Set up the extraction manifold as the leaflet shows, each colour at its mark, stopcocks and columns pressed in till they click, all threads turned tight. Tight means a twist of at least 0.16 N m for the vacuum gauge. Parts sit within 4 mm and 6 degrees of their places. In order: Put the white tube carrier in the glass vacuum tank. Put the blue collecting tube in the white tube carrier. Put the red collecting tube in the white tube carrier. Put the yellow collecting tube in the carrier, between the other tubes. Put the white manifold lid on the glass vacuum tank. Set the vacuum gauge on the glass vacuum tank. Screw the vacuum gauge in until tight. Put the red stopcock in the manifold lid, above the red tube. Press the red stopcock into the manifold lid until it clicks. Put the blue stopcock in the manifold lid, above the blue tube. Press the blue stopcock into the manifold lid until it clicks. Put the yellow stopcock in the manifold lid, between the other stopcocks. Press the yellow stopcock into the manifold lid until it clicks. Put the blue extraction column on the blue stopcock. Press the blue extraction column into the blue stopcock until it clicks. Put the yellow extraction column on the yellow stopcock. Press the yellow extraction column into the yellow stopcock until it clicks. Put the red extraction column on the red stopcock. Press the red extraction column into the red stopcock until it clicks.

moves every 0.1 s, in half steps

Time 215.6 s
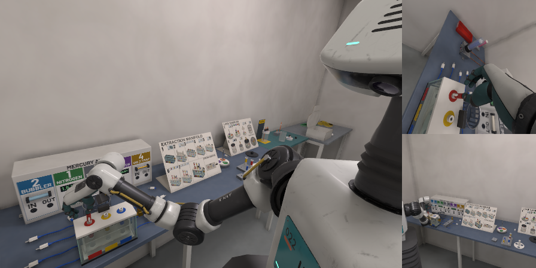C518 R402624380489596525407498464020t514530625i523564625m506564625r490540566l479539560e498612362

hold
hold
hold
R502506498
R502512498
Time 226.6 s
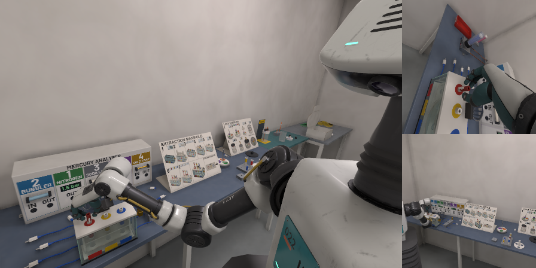C518 R407628382489596525404497471020t515530625i524565625m506564625r490540559l478540553e503615363

Rt500499500r500500506l500499503
Rl500501504
Ri499499500r500500504l501499504
Rl501499504
Rr500500502
hold
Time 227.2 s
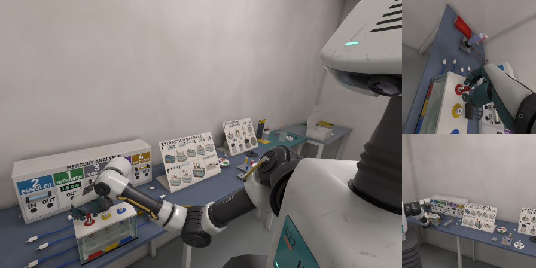C518 R407628382489596525404497471020t515529625i523564626m506565625r490540566l479539559e503615363

R502492498
R502466498
R505438503500498500500t500499500i500501500m500501500
R519438529500488500500
R533456557502474498500
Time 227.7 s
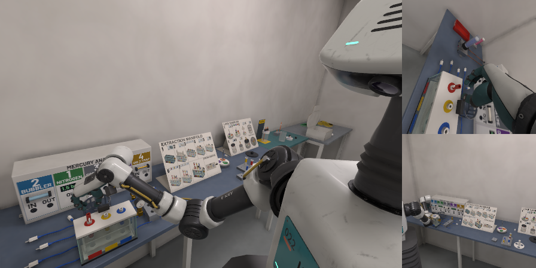C518 R409618385488596525406498465022t515528625i523565626m506566625r490540566l479539560e502612367

R547474578504466497500
R553484581504462497500
R560490582504462497500
R559488576504462497500
R550488561504470497500
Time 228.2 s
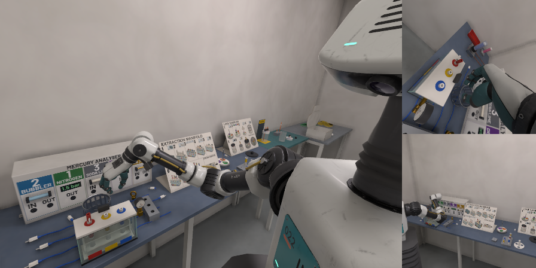C518 R422615407482595524423502437022t515528625i523565626m506566625r490540566l479539560e518599398

R537490541502478498500
R521494519
R507496505500496500500
hold
hold
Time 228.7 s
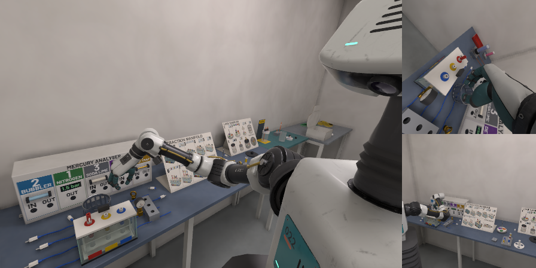C518 R426614411481595523428503431022t515528625i523565626m506566625r490540566l479539560e524592406

hold
B500499499
B499496496
B498491491
B497487486
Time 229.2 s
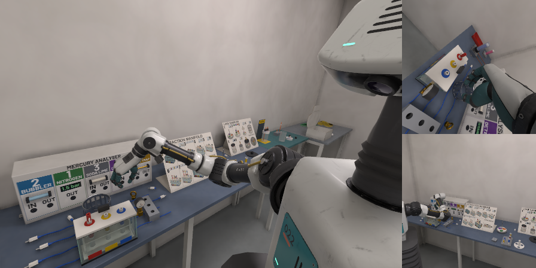C518 R428614415482595524426503432022t515528625i523565626m506566625r490540566l479539560e526592408

B496482482
B495478477
B494474473
B493470469
B492467466
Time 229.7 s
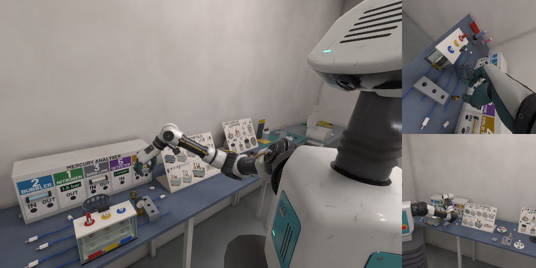C518 R444614440484595525420503440022t515528625i523565626m506566625r490540566l479539560e540592422

B491464463
B491461460
B490459457
B489457455
B489456454
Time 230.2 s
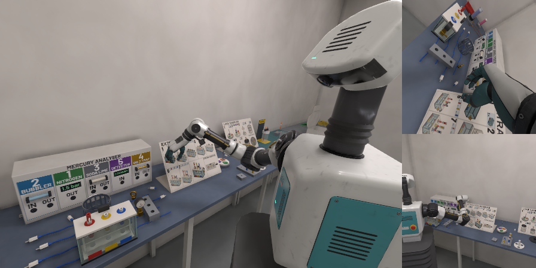C518 R474614476488595528412503453022t515528625i523565626m506566625r490540566l479539560e566592443

B489455453
B488455452
B488454452
B489455454
B489456454
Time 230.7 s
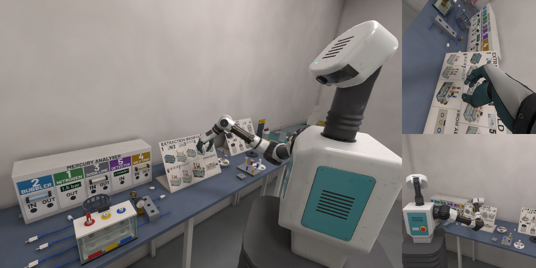C518 R515614511493595529405503469022t515528625i523565626m506566625r490540566l479539560e599592462

B490458456
B490460458
B491462460
B491464463
B492468467
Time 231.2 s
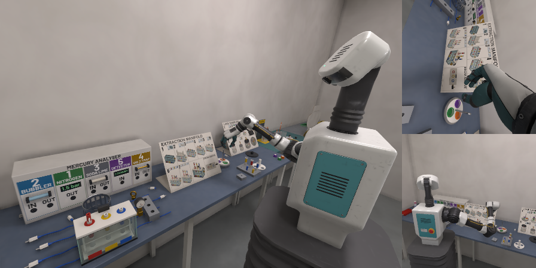C518 R554614534498595530401503484022t515528625i523565626m506566625r490540566l479539560e630593474

B493471469
B494475474
B495479478
B496483483
B498487487
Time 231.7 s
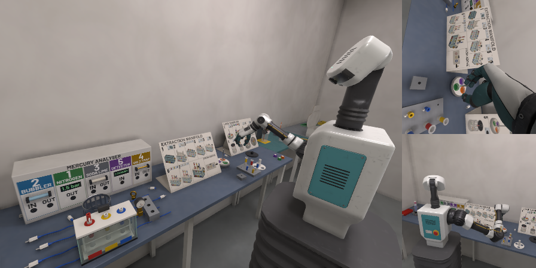C518 R578614544500595530400502492022t515528625i523565626m506566625r490540566l479539560e650593478

B499492491
hold
hold
hold
hold
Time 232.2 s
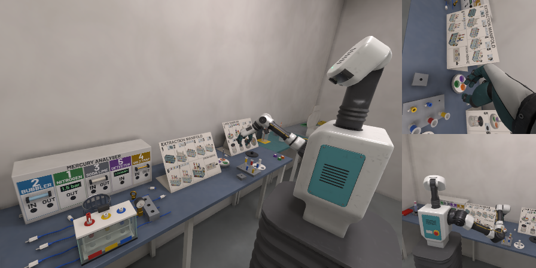C518 R580614545501595530400503493022t515528625i523565626m506566625r490540566l479539560e653593479

hold
hold
hold
hold
hold
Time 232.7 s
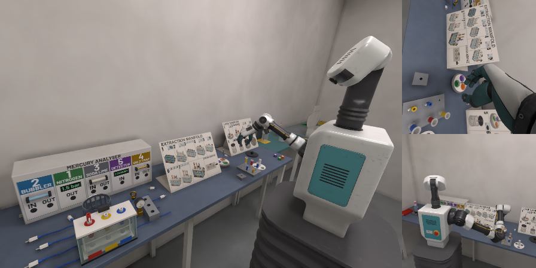C518 R580614546501595530400503494022t515528625i523565626m506566625r490540566l479539560e653592479

R516522501502494502500
R538550508502488502500
R556572511503484504500
R560578511505484503500
R552576506505488503500
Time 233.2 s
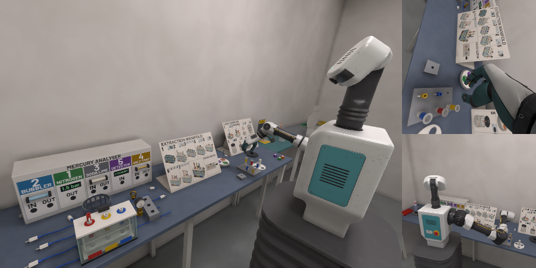C518 R592630548495595532402501482022t515528625i523565626m506566625r490540566l479539560e664588477

R538568500505490503500
R518554497
R506538497
R497518496
hold
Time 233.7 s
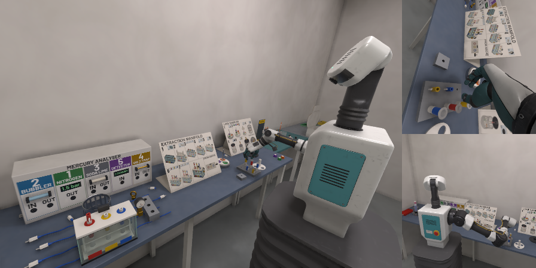C518 R595641549493594534402500479022t515528625i523565626m506566625r490540566l479539560e666591474

R500498498
hold
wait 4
R497526496
R497556496
R497572496
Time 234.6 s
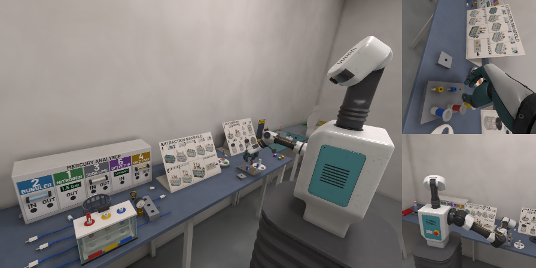C518 R595647548493594533402500479022t515528625i523565626m506566625r490540566l479539560e663595473

R498566498t500506500i500494500m500495500
R500554498
R499538496t500506500i500494500m500495500
R500518498t500505500i500494500m500495500
Rt500505500i500494500m500495500
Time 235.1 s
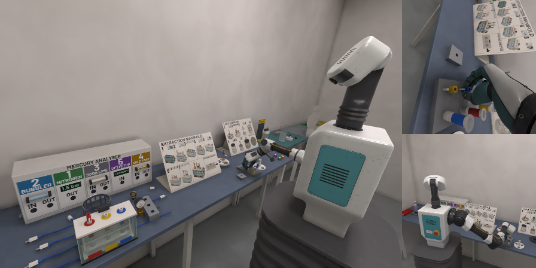C518 R595660548493594533402500479009t515535625i524558626m506560626r490540566l479539560e657602470

Rt500500499i500497500m500494500
Rt500505498i499497499m500498499r500500499
Rt501511497i499496498m500498498r500500497l500501498
Rt501515496i499495498m500497497l501500497
Rt501513496i499494497m500495497r500500497l501500497
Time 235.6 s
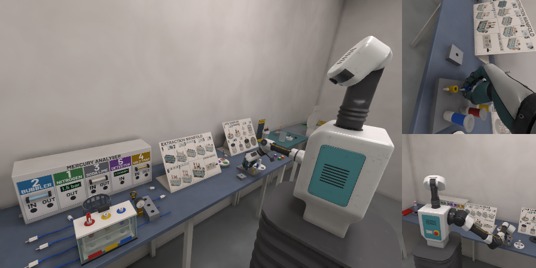C518 R595660549493594533402500479006t515536624i524556626m506558626r490540564l479539558e657602470

Rt501511496r500500497l501500497
Rr500500497
R499492496r500500497l500500498
R499484496r500501497l500500498
R500474498
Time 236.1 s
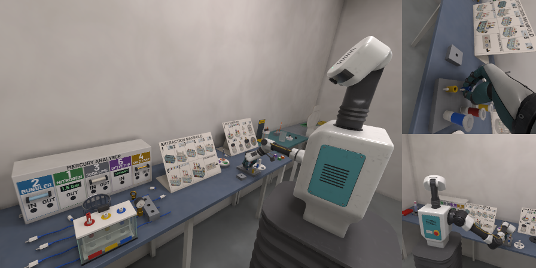C518 R595659548493594533402500479006t515537624i524556625m506558625r490540559l479539554e658601470

R500464498r500501498l500501498
R498466498t501509497i499495499m500495498r500501498
R500480498t501507498i499496499m500496498
Rr500501499l500501499
Rr499501499
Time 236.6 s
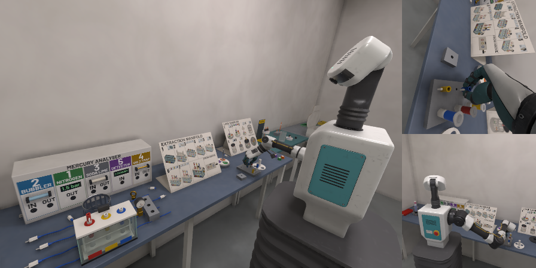C518 R595654548493594533402500479006t515536624i524556626m506558625r490542557l478541552e661599471

Rr499501499
hold
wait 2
R489468494500500498500
R472440490498502498500
R445426486497506496500
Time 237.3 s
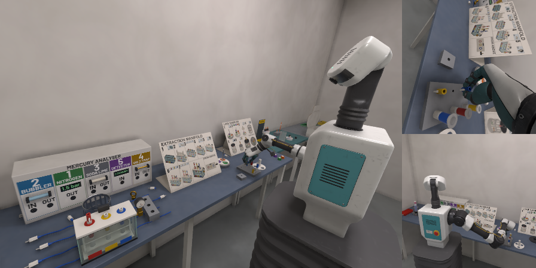C518 R593649548494594533402500480006t515536624i524556626m506558625r490542556l478541551e661597472

R422430480495510497500
R413426477495514497500
R420420478497518494500
R425414474499522496500
R428414467500524498500
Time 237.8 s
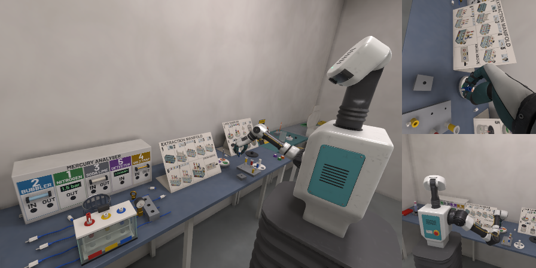C518 R573629543501595530400503493006t515536624i524556626m506558625r490542556l478541551e644604473

R435418462500524498500
R439420461502524498500
R454436465502520498500t502508498
R469454473500514498500
R488476486
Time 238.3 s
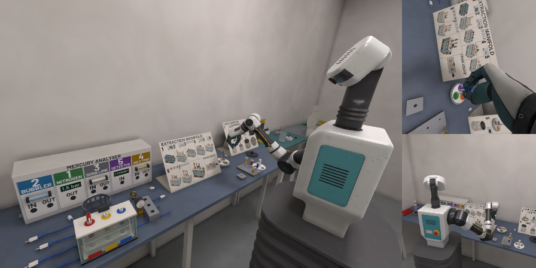C518 R560612534508595530401505512006t516536624i524556626m506558625r490542556l478541551e624608471

R497490494500502500500
hold
hold
hold
hold
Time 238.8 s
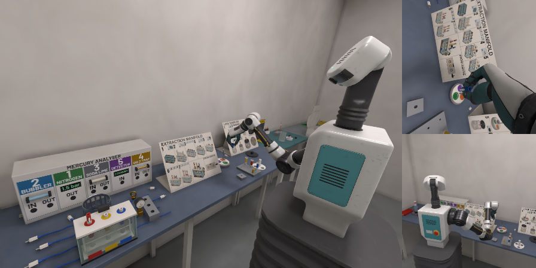C518 R559611534509595529401505513006t516536625i524556626m506558625r490542556l478541551e622608471

hold
R499496496
R499496496
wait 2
B500502502
B501509507
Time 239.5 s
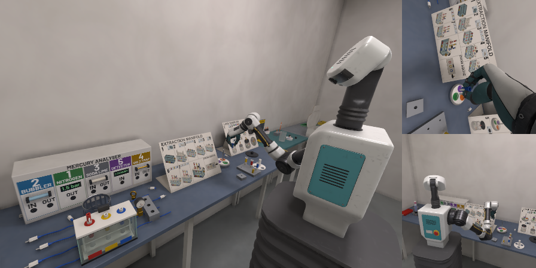C518 R558612533508595529401505513006t516536625i524556626m506558625r490542556l478541551e622608470

B502519514
B503530522
B504539529
B505548536
Rm500497499 B505555541
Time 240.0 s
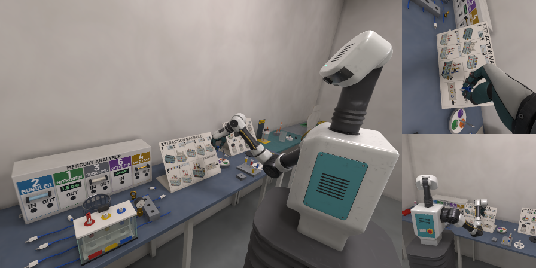C518 R528611514505595530400505502006t516536625i524556626m506558625r490542556l478541551e600609459

B505560546
B505564549
B505568552
B505569553
B505568552
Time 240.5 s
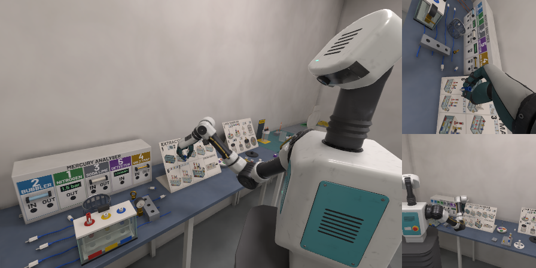C518 R480611471500595531401505484006t516536625i524556626m507558625r490542556l478541551e563608432

B505567551
B504562547
B504558544
B504552540
B504545535
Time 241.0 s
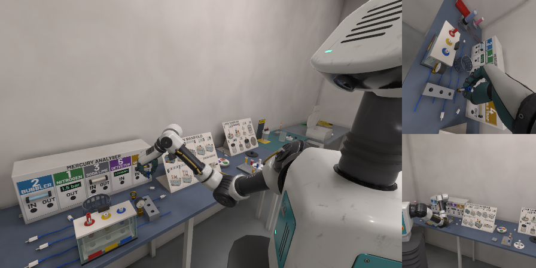C518 R445611426495595530406505468006t516536624i524556626m507558625r490542556l478541551e532608401

B504536527
B503527520
B502517513
hold
hold
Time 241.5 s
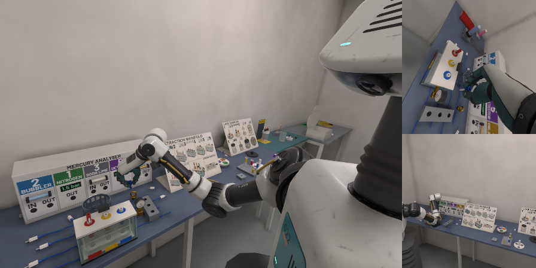C518 R434611410493595530407505463006t516536624i524556626m507558625r490542556l478541551e521608387

hold
hold
hold
hold
R488504478501514504500
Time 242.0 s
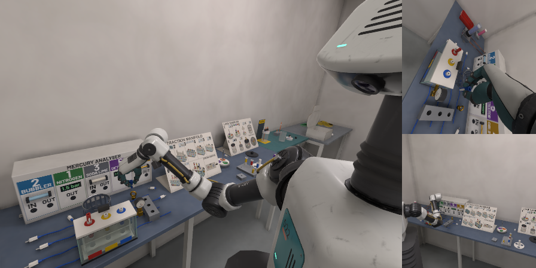C518 R435611411493595530407505463006t516536624i524556626m507558625r490542556l478541551e521608387

R480514465497528507500
R477518455495534509500t500509497i499495498
R477516455497534509500
R483524460499528508500r500501500
R489530467499522506500t501509497
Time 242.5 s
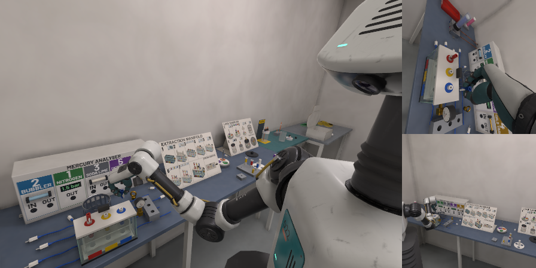C518 R429618400494596529401497490006t515536624i524556625m507559625r490543556l478541551e515616369

R497534482m499496498
R499530492t502508498
R502518498
Rm500497499
R502496498
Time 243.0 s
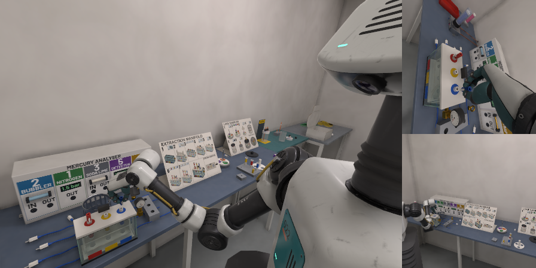C518 R428623399494596529400496493006t515536624i524556625m506558625r490543556l478541551e517619365

hold
hold
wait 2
Rt501509497m500496498
hold
R502496500
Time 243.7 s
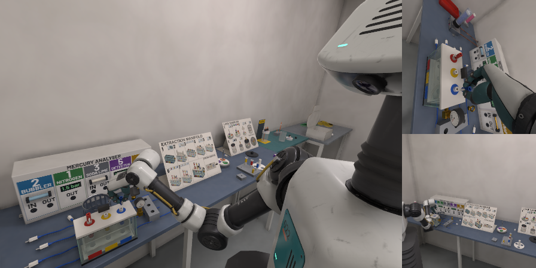C518 R428623399494596529400496493006t515537624i524556625m506558625r490543556l478541551e517619365

hold
hold
hold
R501502496500502500500
R501508494
R499512492500502500500
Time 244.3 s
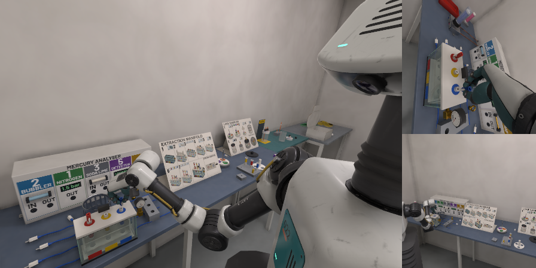C518 R428625399495596529400496494006t515537624i524556625m506558625r490543556l478541551e517619364

R499512492
R501514494
R502512498
R502508498t502510497m500496499
Rt502511496i498495498
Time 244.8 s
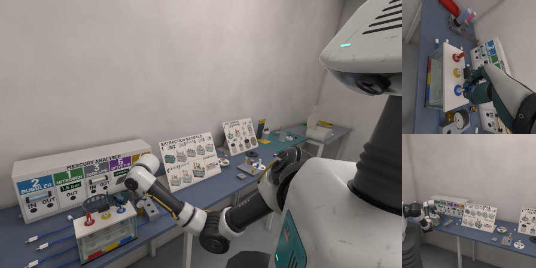C518 R428627398494596529400496495005t515537624i524555625m506558625r490543556l478541551e518620363

Rm500495498
Rm500495498
R502506500i499494498
hold
hold
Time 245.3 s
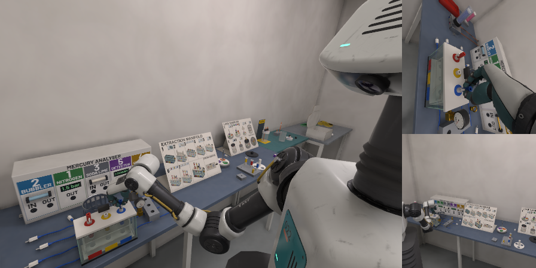C518 R428627398494596529400495494005t515537624i524555625m506558625r490543556l478541551e518620363

R500498500
R500492502
R500500502
R500508500
hold
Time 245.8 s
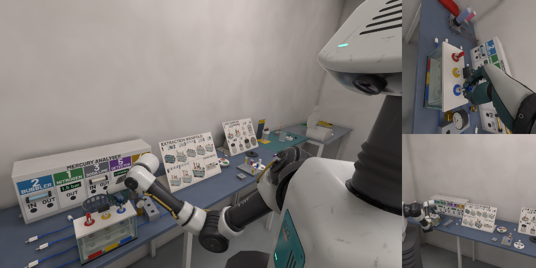C518 R428627399494596529400496495005t515537624i524555625m506558625r490543556l478541551e518620363

hold
hold
hold
hold
R502506498
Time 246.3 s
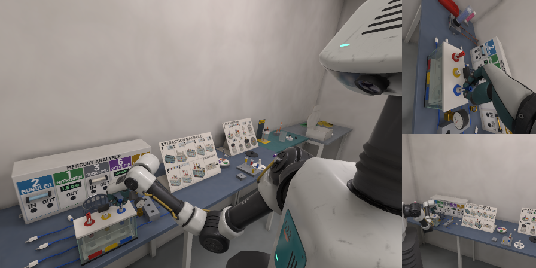C518 R428627399494596529400496495005t515537624i524555625m506558625r490543556l478541551e518620363

hold
hold
R502500498
R502494498
R503494493
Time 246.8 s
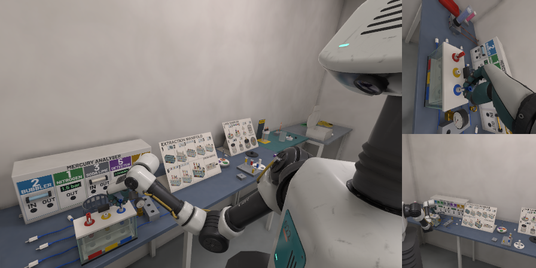C518 R428626399495596529400496495005t515537624i524556625m506558625r490543556l478541551e518620363

R502496489
R504502489
R503506493
R502506498
hold
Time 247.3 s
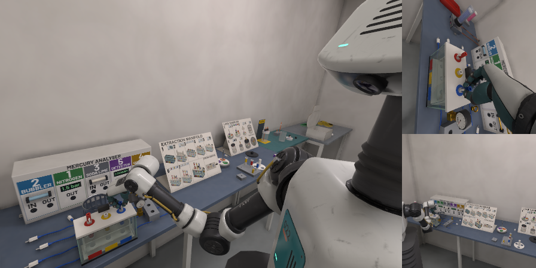C518 R428628398495596529400496494005t515537624i524556625m506558625r490543556l478541551e518620362

hold
hold
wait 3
R502498498
R502502498
R502504498
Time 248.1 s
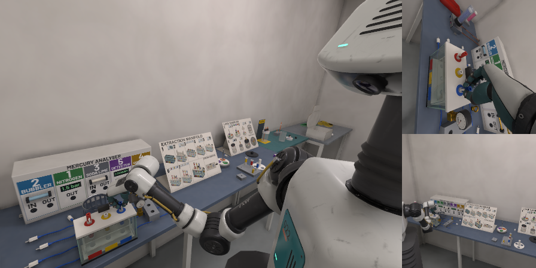C518 R428628398495596529400496495005t515537624i524556625m506558625r490543556l478541551e519621362

R502504498t503510497m499494497
hold
R502504498
hold
hold
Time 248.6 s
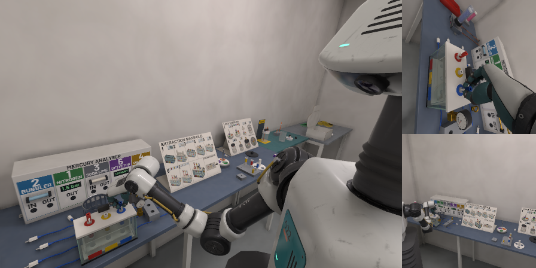C518 R428629398494596529400496495005t515537624i524555625m505558624r490543556l478541551e519621362

R502500500
R500496500500502500500
hold
Rt501508498i499496499m500497499
R502496498t500503500i500499500m500499500
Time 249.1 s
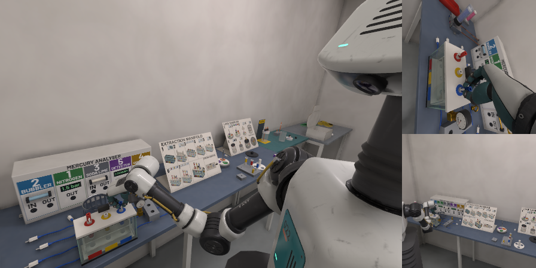C518 R428628398495596529400496495005t516536624i524556625m505558625r490543556l478541551e519621362

R502494498t500499500i500501500m500501500
R502494498t500497500i500503500m500503500
R500490498t500495499i500505499m500505499
R498474498t500494500i500508500m500506500r500498503l500499502
R493460497t500496500i500506500m501503500r500499503l501498505
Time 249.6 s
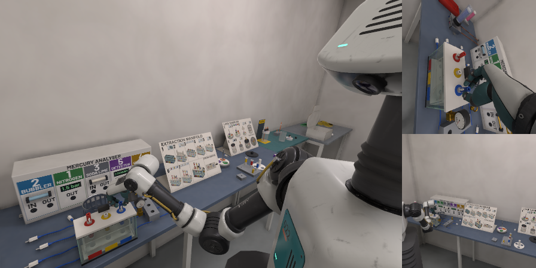C518 R428626398495596529400496495016t515531624i524561625m505563625r490542557l478541552e518620362

R481466497r500498506l500499504
R473480496r500499505
R479492497r500500504l500500502
Rr500500502
Rr500500502l501500502
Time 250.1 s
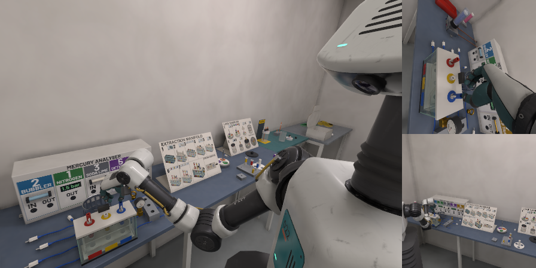C518 R423622398495596529400496495020t515529624i524565625m506564625r490541564l478540557e512617362

R502496498500500500500
R502496498r500500502l501500502
hold
hold
R502504498
R501512496
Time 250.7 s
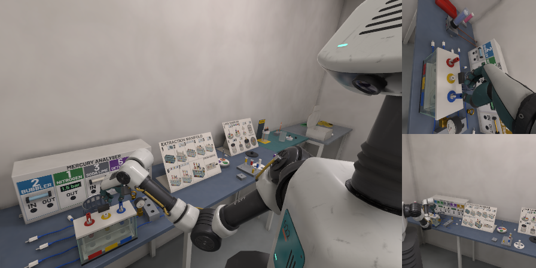C518 R423623398495596529400496495020t515529624i524565625m506564625r490541566l479540559e512617362

R501516496
R501516496
R501522496m500500501
R501528496t502498501
R502534498
